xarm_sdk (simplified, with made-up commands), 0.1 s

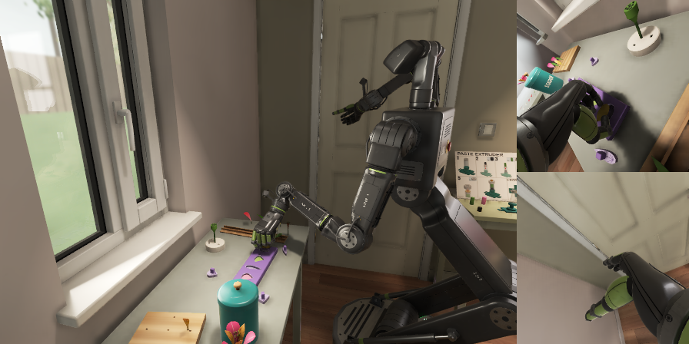R 435 -288 464, 93 14 -35, 5 -97 -25, 96, tips 15 -12 123, 21 106 124, 4 106 125, -13 107 122, -28 104 102. L 405 366 28, -5 3 -100, -19 -98 -2, 11, tips 17 -28 107, 17 -64 109, 6 -43 69, -10 -41 61, -21 -39 56. Base. Camera -188 1086 577, 62 -73 -27, -77 -64 -2
right.set_servo_cartesian([434.5, -288.1, 464.3, -144.2, -64.3, -30.3])
right.set_gripper_position(850)
right.move_thumb(14.9, -12.0, 123.1)
right.move_index(21.1, 105.6, 124.2)
right.move_middle(3.9, 106.3, 125.3)
right.move_ring(-12.5, 106.7, 121.6)
right.move_little(-28.1, 104.4, 102.2)
left.set_servo_cartesian([405.2, 366.2, 27.6, -179.0, 2.8, -10.8])
left.set_gripper_position(98)
left.move_thumb(17.4, -27.8, 106.9)
left.move_index(17.4, -64.3, 108.6)
left.move_middle(6.4, -43.5, 69.3)
left.move_ring(-10.1, -41.3, 61.5)
left.move_little(-21.4, -39.3, 55.9)
base.move(0.0, 0.0, 0.0)

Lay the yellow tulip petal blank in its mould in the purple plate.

left.set_servo_cartesian([405.1, 366.2, 26.7, -179.0, 3.1, -10.1])
left.set_gripper_position(75)
left.move_thumb(17.1, -28.7, 105.5)
left.move_index(17.6, -60.8, 107.2)
left.move_middle(6.3, -43.5, 69.2)
left.move_ring(-10.5, -40.6, 62.1)
left.move_little(-21.1, -39.3, 55.8)
